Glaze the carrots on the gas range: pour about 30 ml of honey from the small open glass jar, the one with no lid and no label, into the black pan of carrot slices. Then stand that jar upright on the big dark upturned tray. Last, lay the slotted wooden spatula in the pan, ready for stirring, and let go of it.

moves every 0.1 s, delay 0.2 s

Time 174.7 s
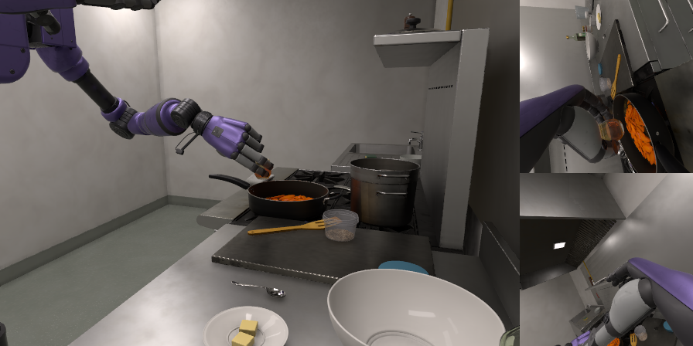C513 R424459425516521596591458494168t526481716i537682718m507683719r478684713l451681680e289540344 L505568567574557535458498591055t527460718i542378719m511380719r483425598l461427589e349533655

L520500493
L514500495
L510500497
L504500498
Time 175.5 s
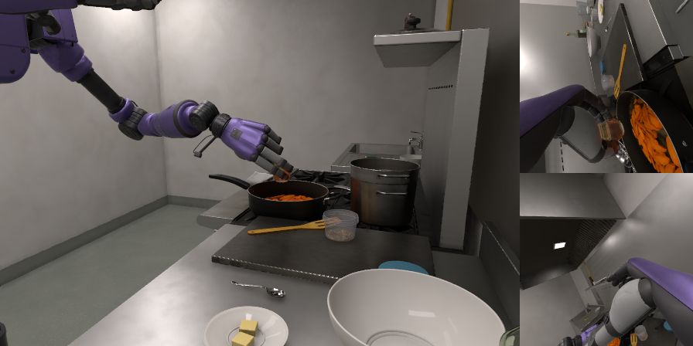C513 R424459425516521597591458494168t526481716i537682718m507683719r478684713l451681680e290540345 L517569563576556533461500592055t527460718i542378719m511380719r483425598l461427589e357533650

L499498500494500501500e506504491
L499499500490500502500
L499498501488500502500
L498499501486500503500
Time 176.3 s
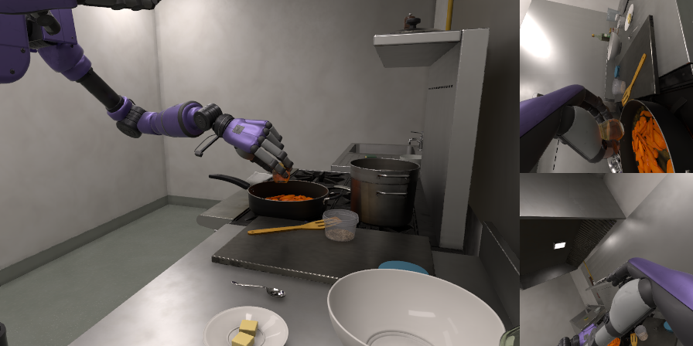C513 R424459425516521597591458494168t526481716i537682718m507683719r478684713l451681680e290540345 L517569560572569510461528588055t527460718i542378719m511380719r483425598l461427589e353530656

L499498503483499504500
L499498503483500504500
L499498504483500503500
L499499504484500503500t501473494m499513496r499499499
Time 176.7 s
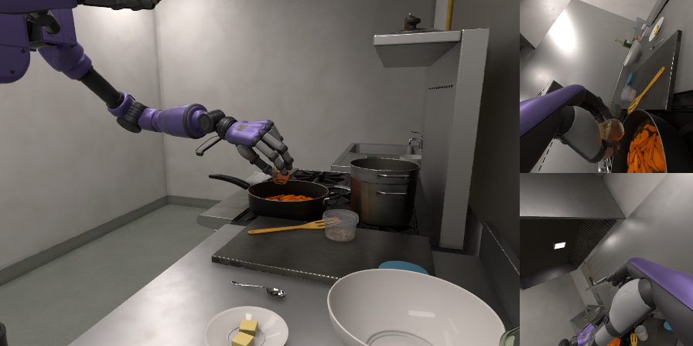C513 R424459425516521596591458494168t526481716i537682718m507683719r478684713l451681680e290540345 L517569560567573490458549577055t527460718i542378719m511380719r483425598l461427589e353524663

L498499503485500503500
L498498503486500503500
L498499505488500504500
L498499507490500504500e532468500
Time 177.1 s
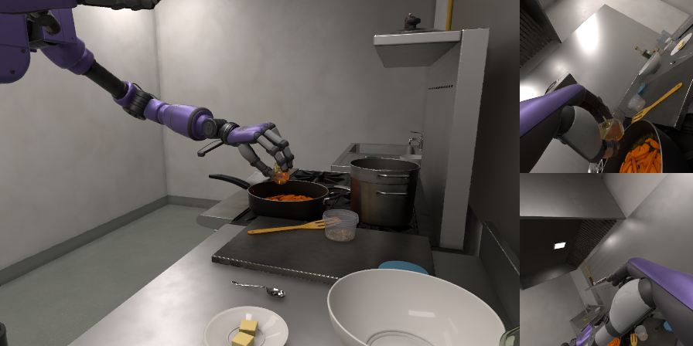C513 R424459426516521596591458494168t526481716i537682718m507683719r478684713l451681680e290540345 L517569559565571472456565562054t527460718i542378719m511380719r482425598l461427589e359507672

L497500505489501504500e525482495
L497500502488501504500e522491491
L498499502488500503500
L498499501490500503500
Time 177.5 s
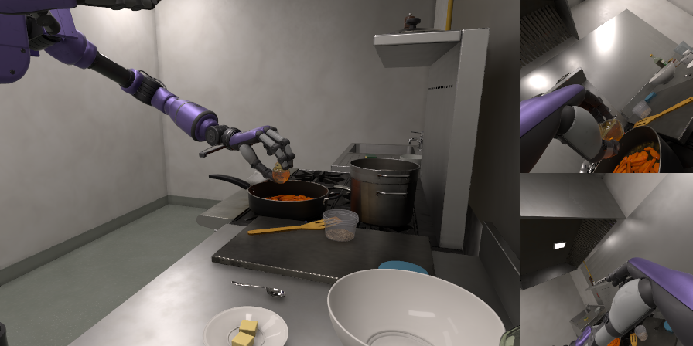C513 R424459426516521596591458494168t526481716i537682718m507683719r478684713l451681680e290540344 L517569561561567458453573549054t527460718i542378719m511381719r482425598l461427589e366495675

L498500501493500503500
L498498501495500502500
L498499501497500501500
hold
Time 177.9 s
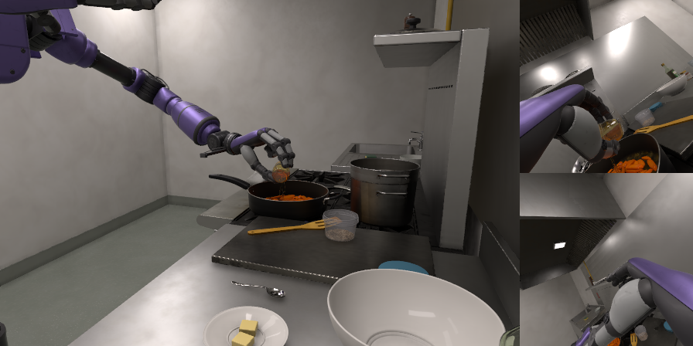C513 R424459425516521596591458494168t526481716i537682718m507683719r478684713l451681680e290540345 L517569562559563449450577539054t527460718i542378719m511381719r482425598l461427589e368495674

hold
L498498501501499500500
L497498501
hold
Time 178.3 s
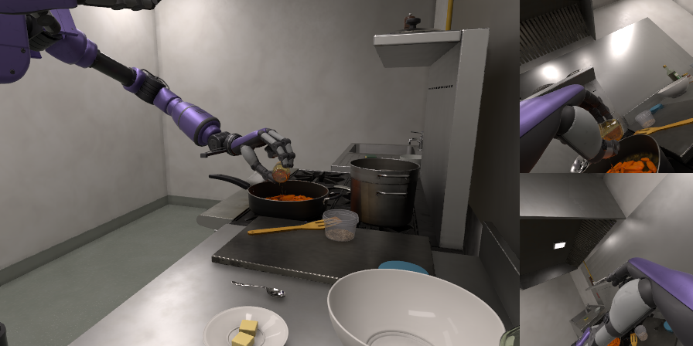C513 R424459425516521596591458494168t526481716i537682718m507683719r478684713l451681680e290540345 L517569562559563449450577538054t527460718i542378719m511381719r482425598l461427589e368495674

hold
hold
hold
hold
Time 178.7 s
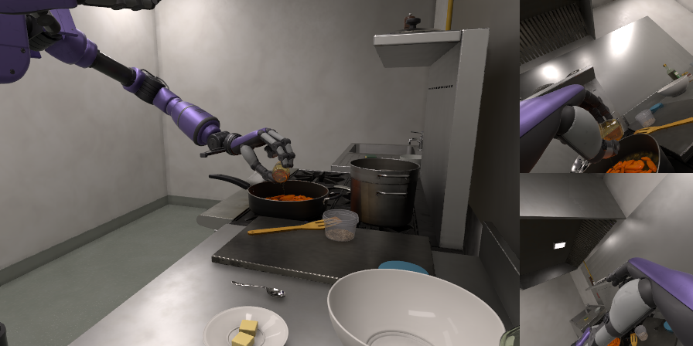C513 R424459425516521596591458494168t526481716i537682718m507683719r478684713l451681680e290540345 L517569562559563450449577538054t527460718i542378719m511381719r482425598l461427589e368495674

hold
hold
hold
hold
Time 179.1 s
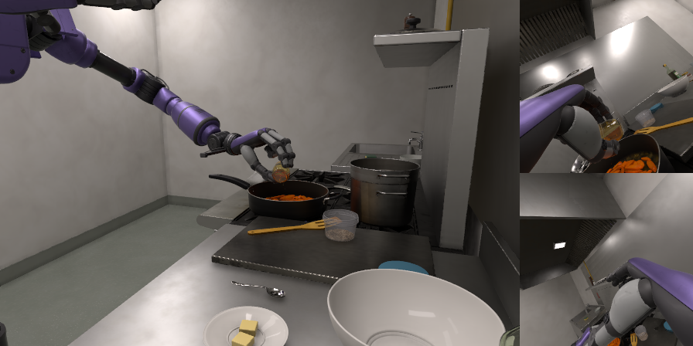C513 R424459425516521596591458494168t526481716i537682718m507683719r478684713l451681680e290540345 L517569562559563450450577538054t527460718i542378719m511381719r482425598l461427589e368495674

hold
hold
hold
hold
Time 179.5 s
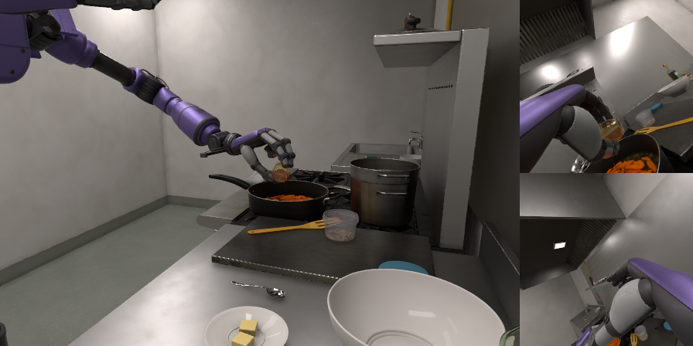C513 R424459425516521596591458494168t526481716i537682718m507683719r478684713l451681680e290540345 L517569562559563450450577538054t527460718i542378719m511381719r482425598l461427589e368495674

hold
hold
hold
hold
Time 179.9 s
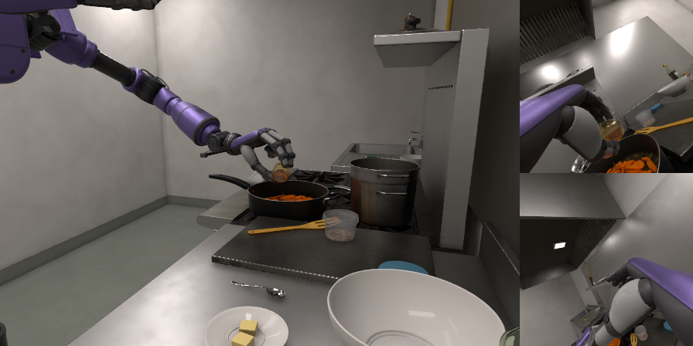C513 R424459425516521596591458494168t526481716i537682718m507683719r478684713l451681680e290540345 L517569562559563450450577538054t527460718i542378719m511381719r482425598l461427589e368495674

L497498500
Le511505490
hold
hold
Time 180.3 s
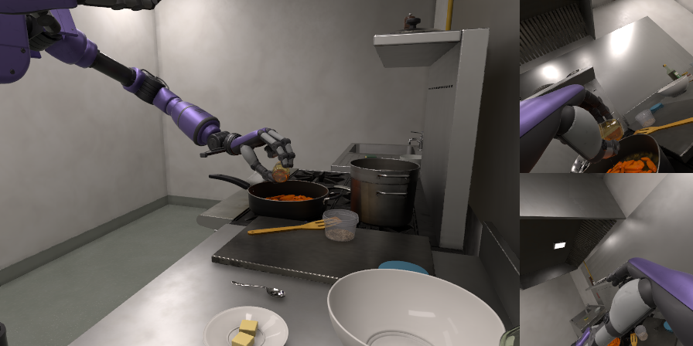C513 R424459425516521596591458494168t526481716i537682718m507683719r478684713l451681680e290540345 L517569561559563450450577539054t527460718i542378719m511381719r482425598l461427589e368494674

hold
hold
L497498500503500499500
L497497498508500498500
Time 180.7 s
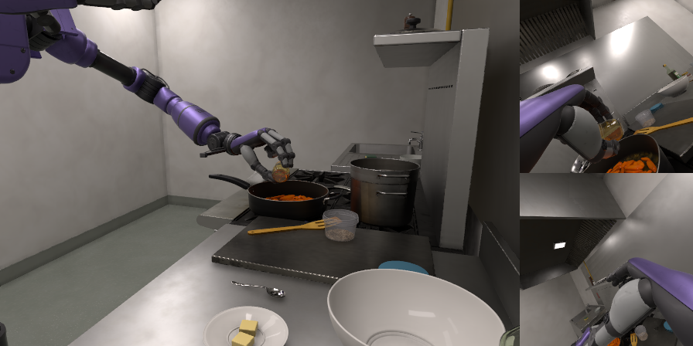C513 R424459425516521596591458494168t526481716i537682718m507683719r478684713l451681680e290540345 L517569561559563450450577538054t527460718i542378719m511381719r482425598l461427589e368494674

L497496497512500497500
L496497496515500497500
L495497496514500497500
L494498496513500497500
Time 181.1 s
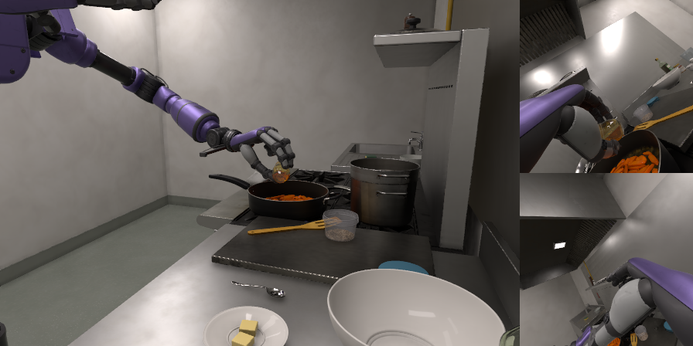C513 R424459425516521597591458494168t526481716i537682718m507683719r478684713l451681680e290540345 L517569561561569461452571552054t527460718i542378719m511380719r482425598l461427589e366494675

L495498494511500497500
L495498494509500497500
L496497497508500496500
L497497498507499496500
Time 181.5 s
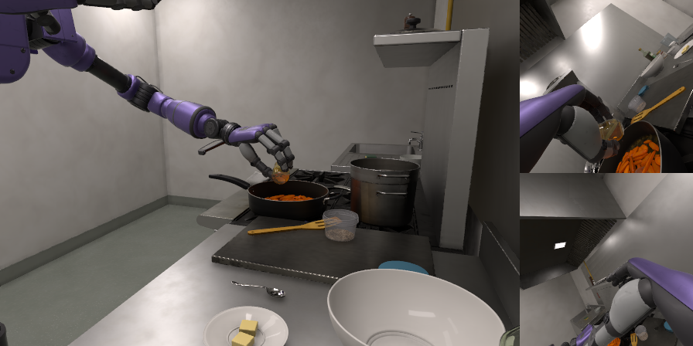C513 R424459426516521597591458494168t526481716i537682718m507683719r478684713l451681680e290540345 L517569560563574475455561565054t527460718i542378719m511380719r482425598l461427589e358509671

L498497497509499496500
L498499496513499496500
L499497497516499495500e504535465
L498498498517499495500
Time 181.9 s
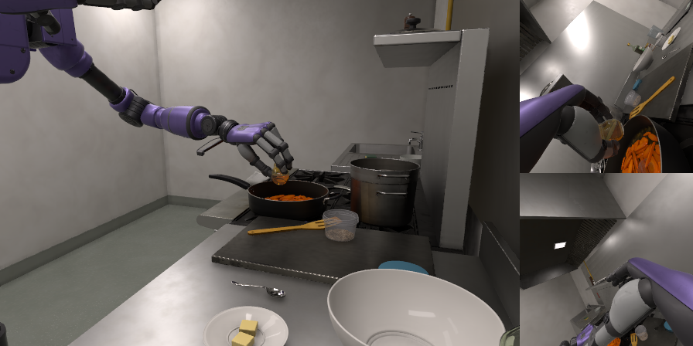C513 R424459426516521597591458494168t526481716i537682718m507683719r478684713l451681680e290540345 L517569560567574487458551575054t527460718i542378719m511380719r482425598l461427589e352524663

L498497498517500495500
L498498498517500496500
L498499498517500496500
L497500498517500496500
